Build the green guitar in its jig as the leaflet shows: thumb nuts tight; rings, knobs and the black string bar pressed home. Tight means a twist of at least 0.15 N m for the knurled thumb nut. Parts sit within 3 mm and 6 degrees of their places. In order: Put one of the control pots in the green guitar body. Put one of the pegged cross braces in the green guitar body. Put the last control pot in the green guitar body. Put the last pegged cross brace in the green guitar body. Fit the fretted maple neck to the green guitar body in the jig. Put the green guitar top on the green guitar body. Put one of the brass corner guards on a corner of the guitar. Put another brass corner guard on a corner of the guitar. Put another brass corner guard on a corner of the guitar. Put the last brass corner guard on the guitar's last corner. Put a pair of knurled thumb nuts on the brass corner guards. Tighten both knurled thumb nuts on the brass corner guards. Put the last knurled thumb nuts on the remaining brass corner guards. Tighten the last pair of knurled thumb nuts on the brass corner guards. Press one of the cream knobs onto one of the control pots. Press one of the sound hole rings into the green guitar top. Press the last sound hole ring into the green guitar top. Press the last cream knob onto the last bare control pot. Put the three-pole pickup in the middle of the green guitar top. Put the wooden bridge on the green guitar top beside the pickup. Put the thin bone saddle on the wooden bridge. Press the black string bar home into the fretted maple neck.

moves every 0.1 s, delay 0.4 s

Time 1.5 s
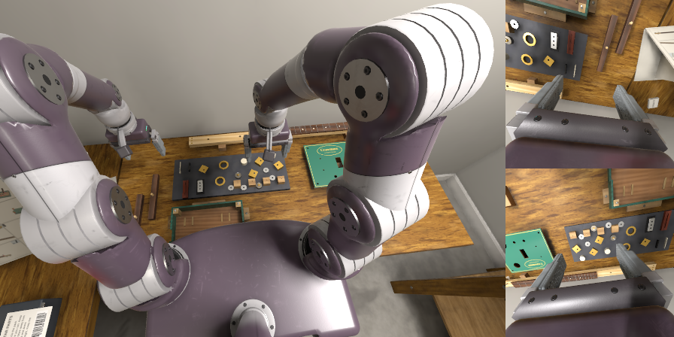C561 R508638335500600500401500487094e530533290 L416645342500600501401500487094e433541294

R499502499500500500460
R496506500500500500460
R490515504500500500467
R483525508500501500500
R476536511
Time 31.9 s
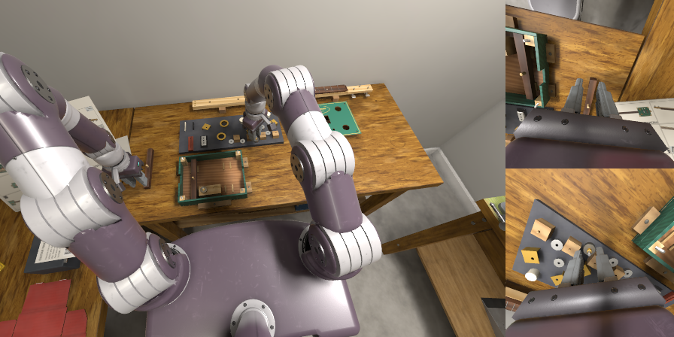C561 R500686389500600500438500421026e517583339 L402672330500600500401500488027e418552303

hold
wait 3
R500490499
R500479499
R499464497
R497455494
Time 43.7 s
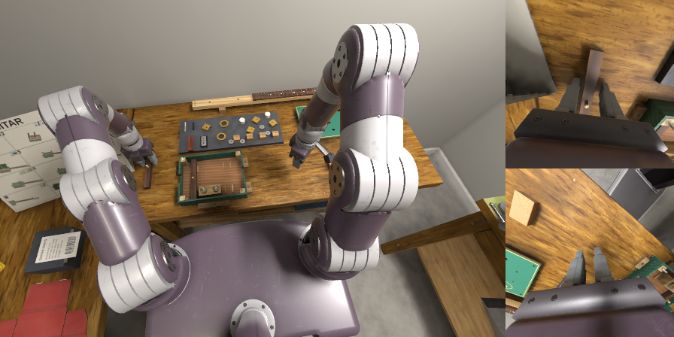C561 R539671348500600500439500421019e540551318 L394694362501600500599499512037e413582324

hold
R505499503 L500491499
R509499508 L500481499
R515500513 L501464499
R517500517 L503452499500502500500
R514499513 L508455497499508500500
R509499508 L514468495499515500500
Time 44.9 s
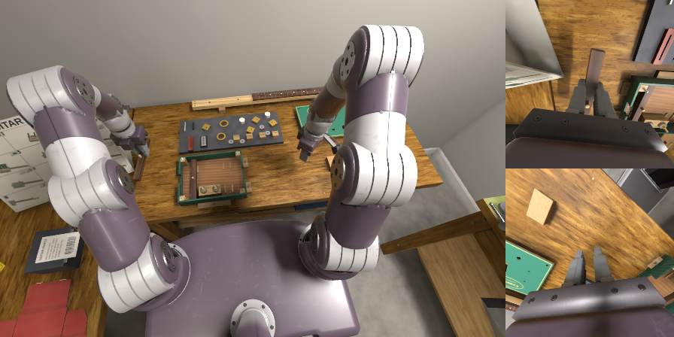C561 R546671355500600500439500421019e544553322 L398673361500600500600500497019e418567318

L538498488500542499500
L538499488500542499500
L538499488500542499500
L538499488500543499500
L538499488500543500500
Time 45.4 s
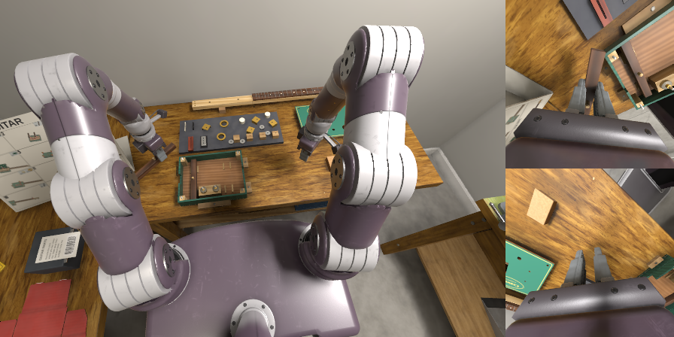C561 R546671355500600500439500421019e544553322 L416673356500600500573500432019e427560316

L538499489499542500500
L538499489499542499500
L538499489500542499500
L537499488500542499500
L537499488500542499500
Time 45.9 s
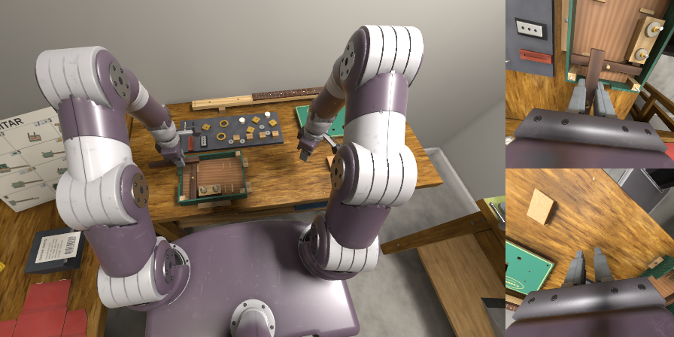C561 R546671355500600500439500421019e544553322 L436673350499600501505501400019e439556314

L537499489499542499500
L536499489499541499500
L535499490500540499500
L531499491500535499500
L526499492500529499500
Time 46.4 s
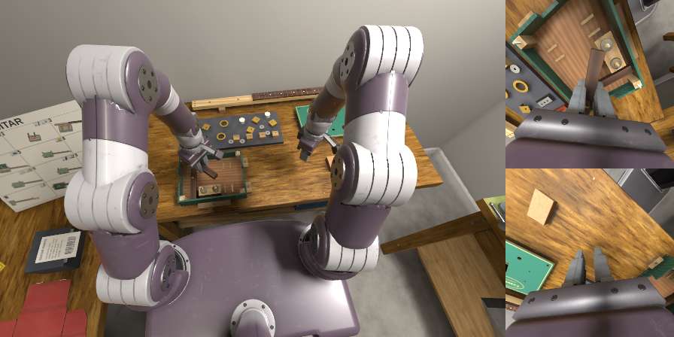C561 R546671355500600500439500421019e544553322 L455672345500600500435500424019e451554312

L519501493500522499500
L513504495500515499500
L507511497500509500500
L503517498500504500500
L501517499
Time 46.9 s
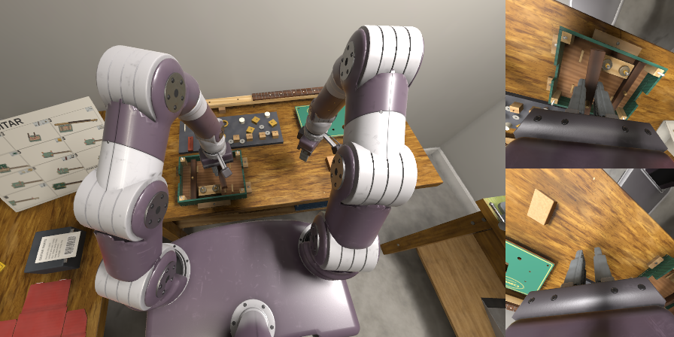C561 R545671355500600500439500421019e543553322 L471672340500600500403500476019e461554310

L500511499
hold
L499500499
hold
hold
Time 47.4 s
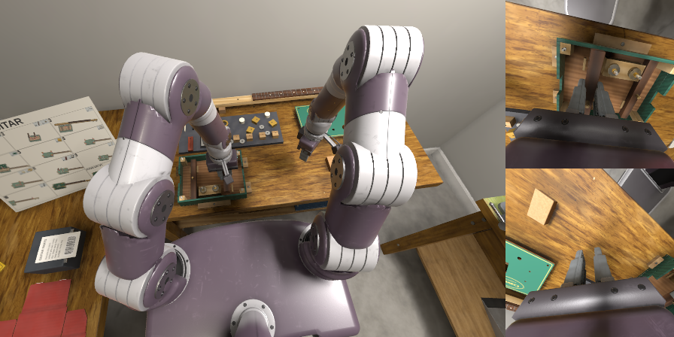C561 R545671355500600500439500421019e544553322 L474679339500600500401500487019e465558313

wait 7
R498499499 L498499499
hold
hold
hold
hold
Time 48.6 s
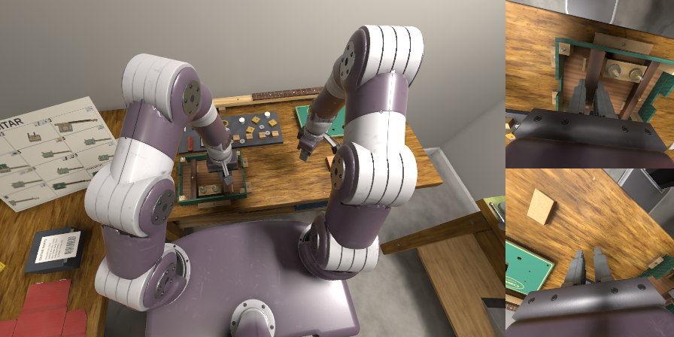C561 R545671355500600500439500421019e544553322 L474680340500600500401500487019e465559313

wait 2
L500500499499500500500
L501502500498500500500
L503503501497500499500
L502504501
L500504500
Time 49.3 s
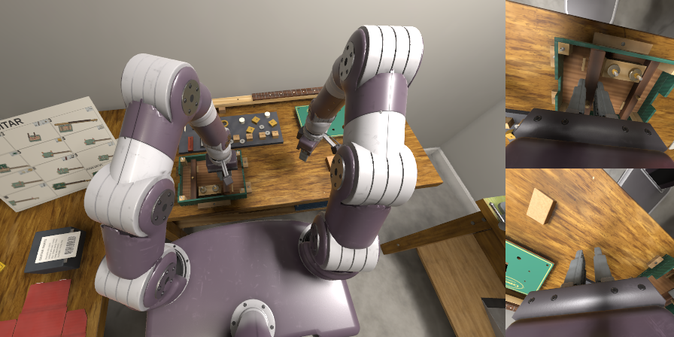C561 R545671355500600500439500421019e543553322 L474680340500600500401500487019e465559313

L499503500
L500502500
L500503500
L499504500
L499505499501500501500
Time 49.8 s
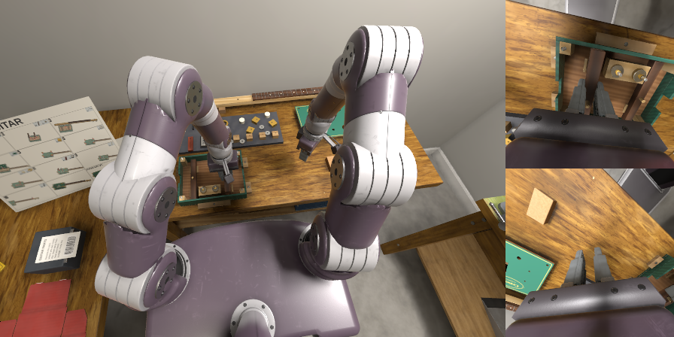C561 R545671355500600500439500421019e543553322 L475682340501600497401500487019e465561315

L499505498503500501500
L500505498503500501500
L500504499502500502500
L500505499
L499505499500500502500
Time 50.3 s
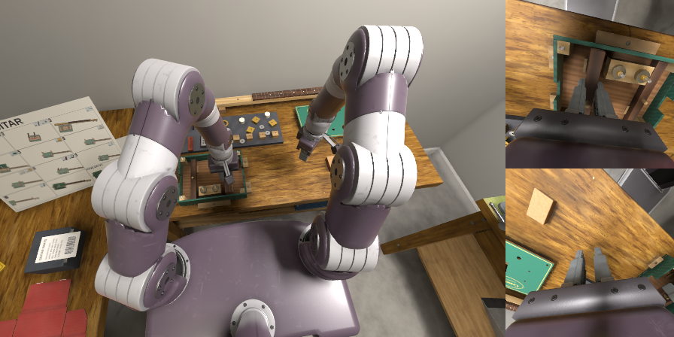C561 R545671355500600500439500421019e543553322 L475684341500600497401500487019e466563317

L499505499500500503500
L499505499500500503500
L500505499500500502500
L500505499500500502500
L499505498500500503500
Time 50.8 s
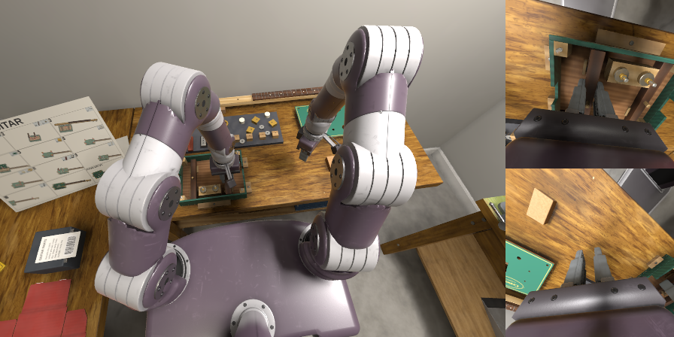C561 R545671355500600500439500421019e543553322 L474687341497600499401497487019e468565317

L499504498
L500503499
L500502499
L501501499500500499500
L501501498500500496500
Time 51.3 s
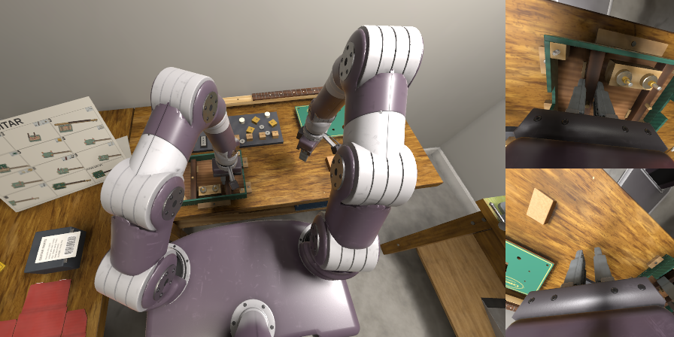C561 R545671355500600500439500421019e543553322 L474691340492600499401492487019e470568318

L500501499501500493500
L498502499501500493500
L498504500
L499503499
hold
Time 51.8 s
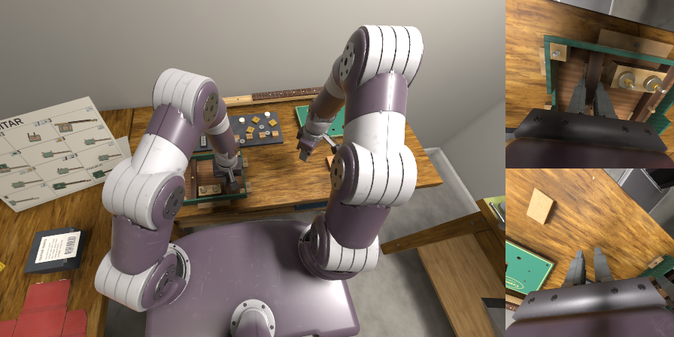C561 R545671355500600500439500421019e543553322 L475692340495600499401495487019e470569319

L500499499500500500500
hold
hold
L499499499
hold
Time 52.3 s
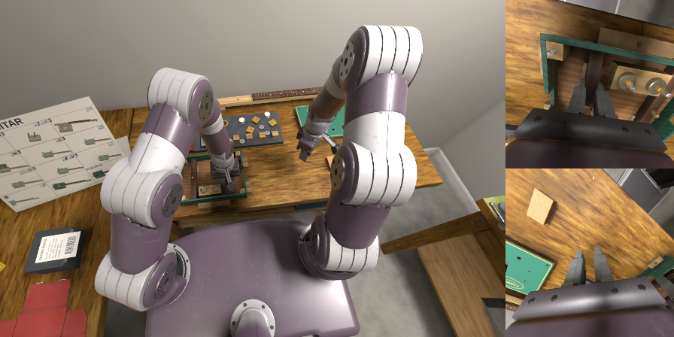C561 R545671355500600500439500421019e543553322 L475693341500600501401500487019e468570320

hold
L499500499500500500510
L499500499499500500508
hold
hold
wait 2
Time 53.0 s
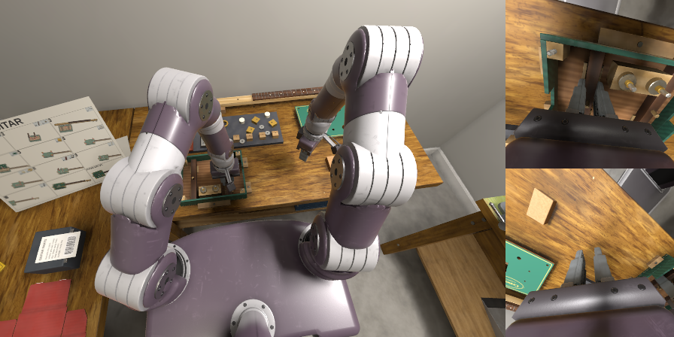C561 R545671355500600500439500421019e543553322 L475693341500600501401500487019e468570320

hold
hold
hold
hold
L500491499
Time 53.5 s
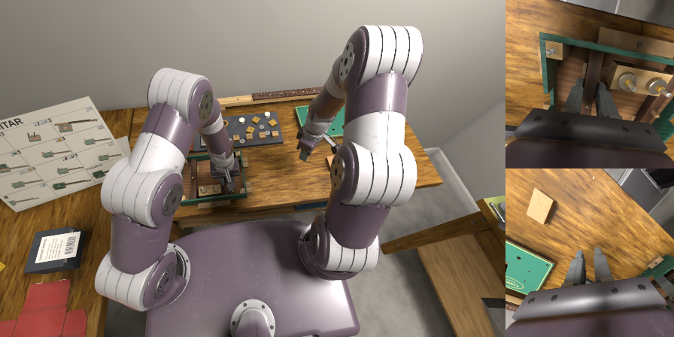C561 R545671355500600500439500421019e543553322 L475693340500600500401500487027e468570320

L500480499
L500461499
L499449499
L499456499
L499472499
L500487499
hold
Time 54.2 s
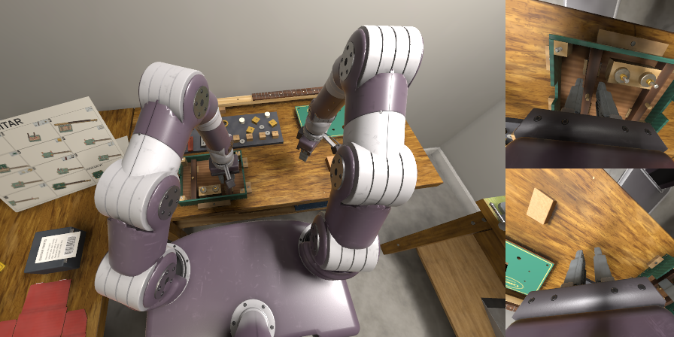C562 R545671355500600500439500421019e543553321 L475685340500600500401500487027e467563316

hold
hold
hold
B506496500
B516490500
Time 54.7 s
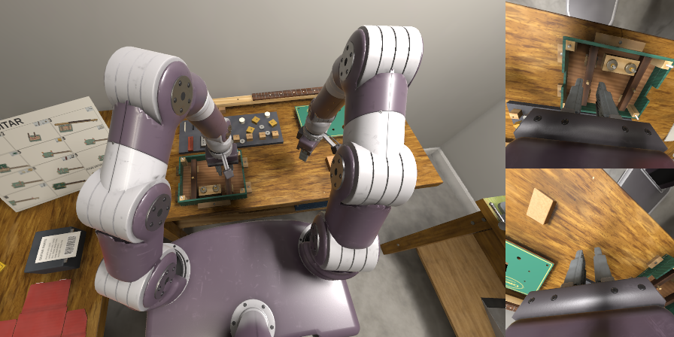C561 R545671355500600500439500421019e543554322 L475672340500600500401500487027e464554309

B528483500
B538477500
B547472501
B553468501
L500500501 B556466501
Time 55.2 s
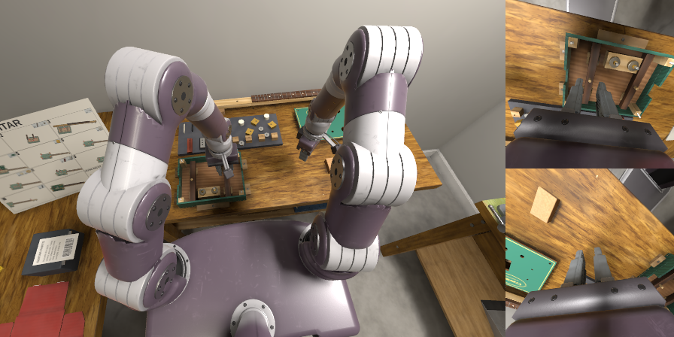C561 R546671356500600501439501421019e544554323 L475671342500600500401500487027e465554310

B555467501
B552469500
B547471500
B540476500
B529482501
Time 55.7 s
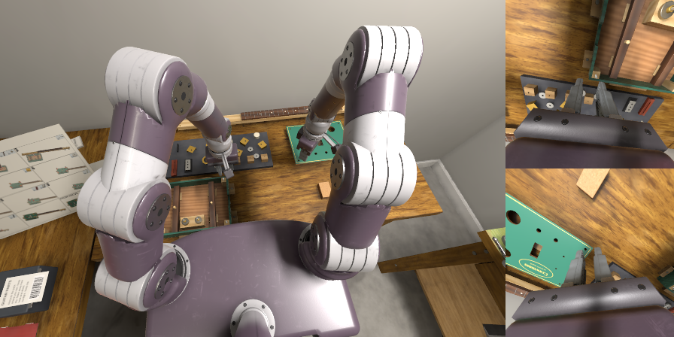C562 R545672355500600500439500421019e542554318 L475672340500600499401500487027e463554306

B517490500
hold
hold
hold
hold
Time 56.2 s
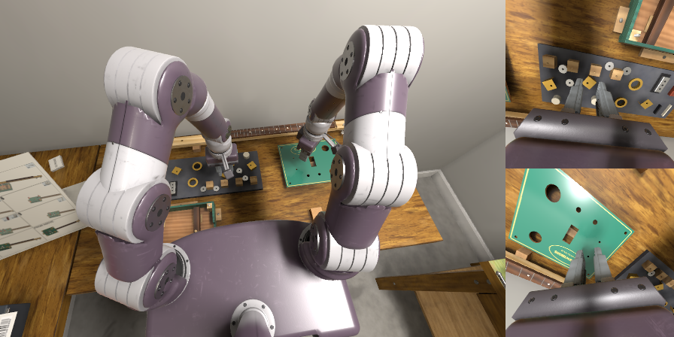C562 R545672354500600500439500421019e542553318 L474672339500600499401500487027e463553306

hold
hold
hold
hold
hold
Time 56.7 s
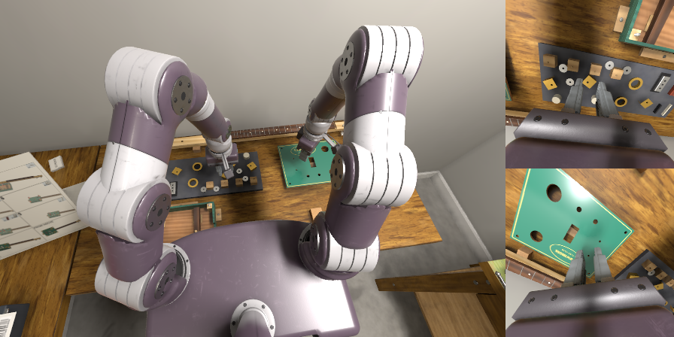C561 R545671356500600500439500421019e544553322 L475672341500600500401500487027e464554310

hold
R499500504500498500534 L498500501500502500527
R497500510500494500500 L495500504500505500500
R492501523500487500500 L489500510500512500500
R488503537500479500500 L481500518500520500500
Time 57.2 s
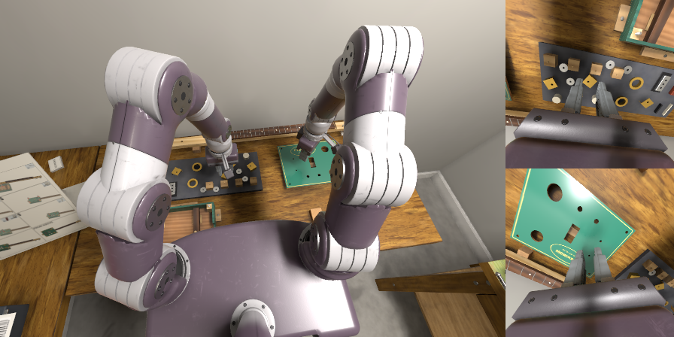C561 R545671355500600500439500421019e543553322 L475672340500600500401500487027e464554309

R485504550500472500500 L474502526500528499500
R483505557500467500500 L468503531500535499500
R483505555501468500500 L465502534500538500500
R485504548501472500500 L464502536501539500500
R489503536501479500500 L464502535501539500500
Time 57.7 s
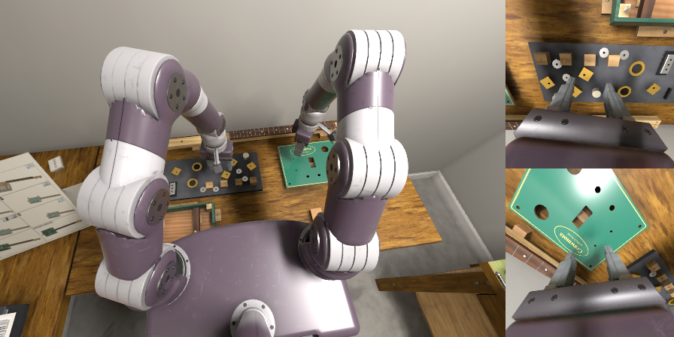C561 R542672367500600499459499409053e542557327 L469672347500600499400500509054e461555312

R492503526501485501500 L464502535501540500500
R496504515501491501500 L466502533501538500500
R498505507 L468502532501535500500
R499503502501499500500 L472501528501530500500
L476501523501526500500
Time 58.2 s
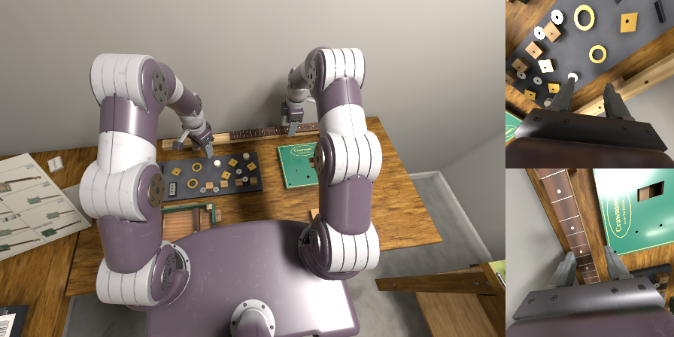C562 R535675391501600499506499400053e537572338 L451674364501600499429501570054e450562320

R500499499501500500500 L483502516501520500500
L489503511501513501500
L494504506501507501500
L497504503
L499503500500501500500
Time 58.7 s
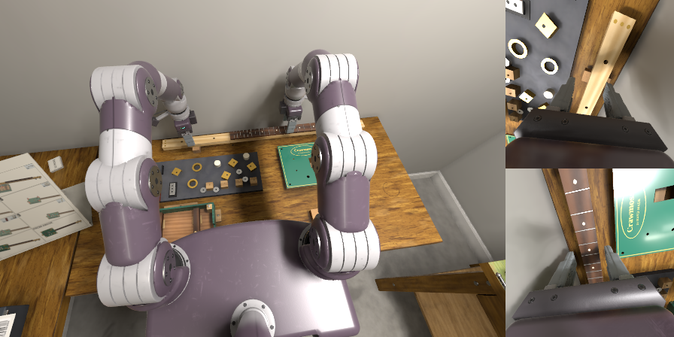C562 R534677395500600499512499401053e537577340 L437675379501600499478501597054e442572326

hold
L500499499
L500499499501500500500
hold
hold
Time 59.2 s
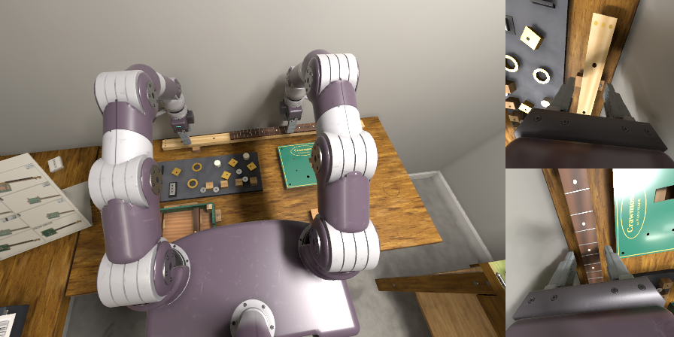C562 R534677395500600500512500401053e537577340 L435677382500600499487501599054e440576329

hold
R500508499 L502507501
R500517500 L503516502
R500520500 L503519502
R500517500 L501517500
R500514499 L500514498
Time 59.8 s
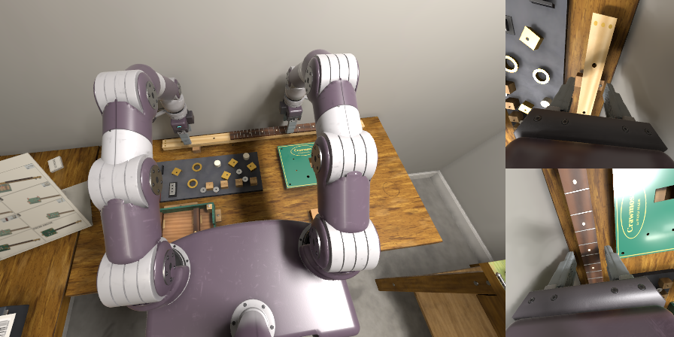C562 R534677395500600500512500401053e537577340 L435677382500600500487500599054e440576328

R500512498 L500512498
R500507499 L500507499
L500502499
hold
hold
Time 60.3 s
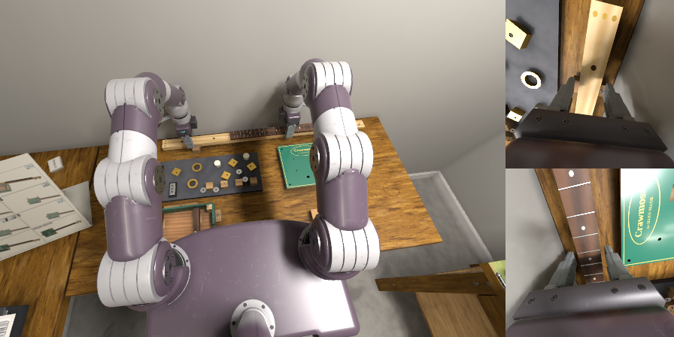C562 R534686395500600499512499401053e537583343 L436685383500600499487501599054e440583331

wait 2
R500499499500500500460 L500499499500500500460
R500499499500500500460 L500499499500500500460
R500499499500500500460 L500499499500500500460
L500499499500500500490
L500499499500500500490
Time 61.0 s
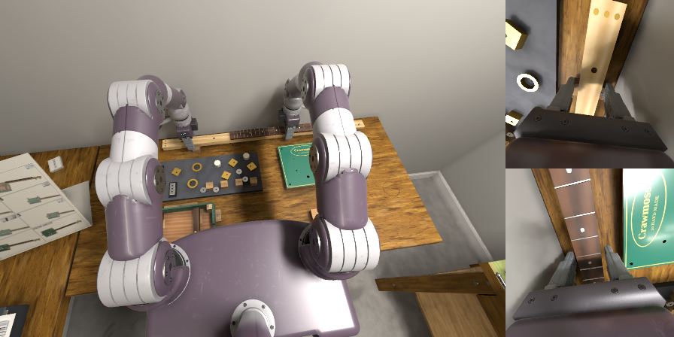C562 R534688395500600500512500401053e537585343 L436688383500600500487500599054e440584332

L500499499500500500490
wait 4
R500494499 L500494499
R500487499 L500487499
R500474499 L500475499
R500465499 L500467499
R500469498 L500470498
R500479499 L500480498
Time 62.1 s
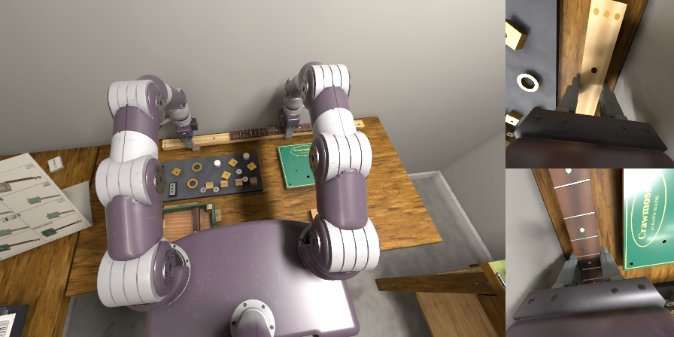C562 R534688395500600500512500401038e537584343 L436687383500600499487501599038e440584331

R500489499
R500494500 L500497500
hold
hold
hold
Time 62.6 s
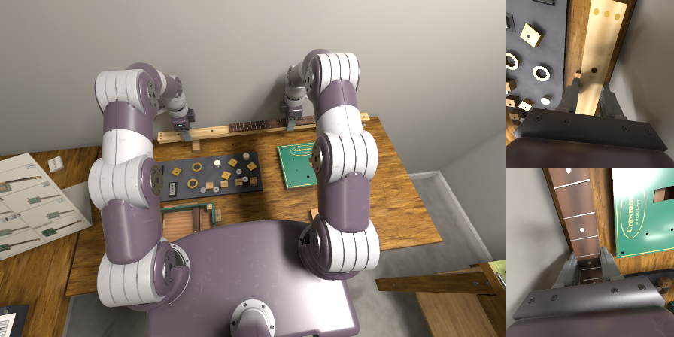C561 R534675395500600500512500401038e537576340 L436675383500600500487500599038e440575328

hold
hold
R500497499
hold
hold
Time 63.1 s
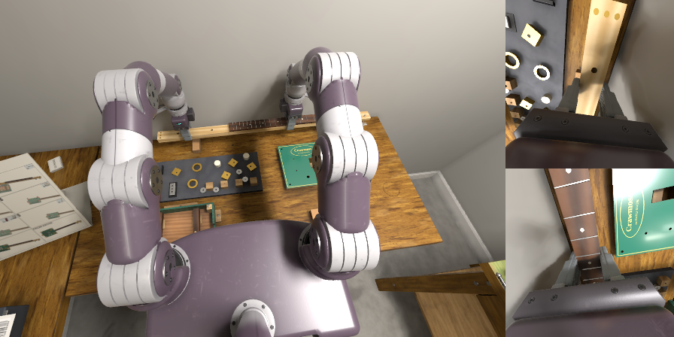C562 R534674395500600500512500401038e537575340 L436674383500600500487500599038e440575328

B497499500
B487495500
B473489500
B459484500
B449481499
R503496495 B444479499
B443478499
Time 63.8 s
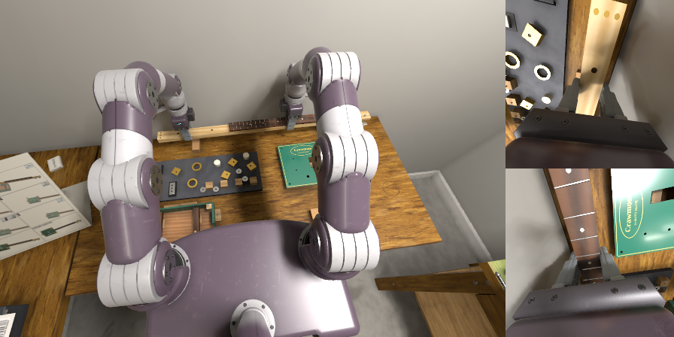C562 R534675394501600499512499401038e538575338 L436675382501600499487501599038e441575326

B449480500
B457484500
B470489500
B485494500
hold
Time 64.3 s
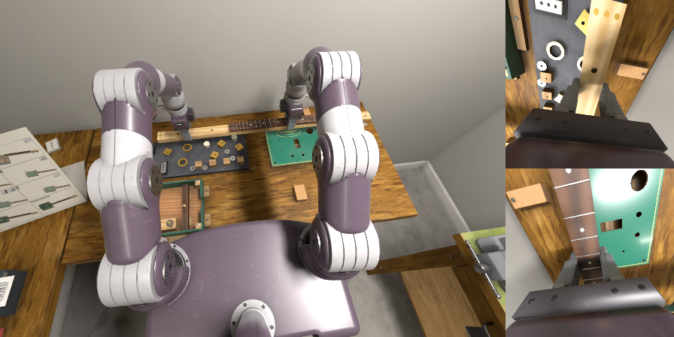C561 R534674395500600500512500401038e537575341 L436674383500600500487500599038e440575329

hold
hold
hold
hold
hold
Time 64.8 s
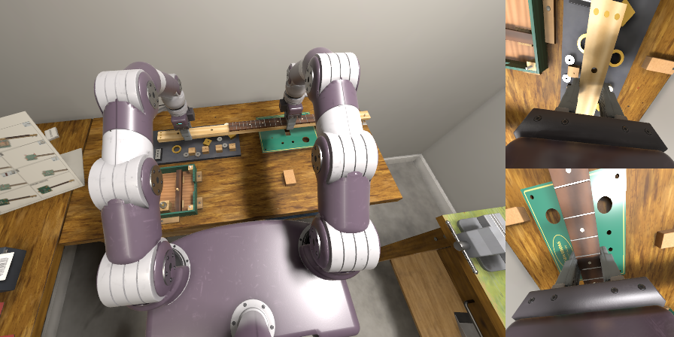C561 R534674396500600500512500401038e536576341 L435674384500600500487500599038e440576330

hold
hold
R498498497 L498499497
R496497491 L497498491
R492496481 L492497481
